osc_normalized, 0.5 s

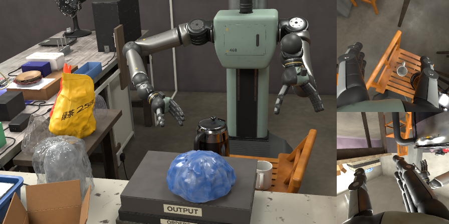R 643 -235 711, 64 74 -23, -76 65 0, 76, tips 0 -78 144, 23 9 156, 0 16 157, -23 9 156. L 734 227 811, 48 13 -87, 26 -97 0, 126, tips 0 76 145, 23 -74 147, 0 -74 147, -23 -74 147. Camera 2164 140 1433, -88 -24 -40, -23 97 -7

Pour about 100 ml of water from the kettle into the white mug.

[-0.067, 0.180, -0.553, 0.238, -0.167, 0.191, -0.20, 0.000, 0.000, 0.000, 0.000, 0.000, 0.000, 0.000, 0.000, 0.000, 0.000, 0.000, 0.000, 0.000, 0.000, 0.000, 0.000, 0.000, 0.000, -1.00, 0.000, 0.000, 0.000, 0.000, 0.000, 0.000, 0.000, 0.000, 0.000, 0.000, 0.000, 0.000]
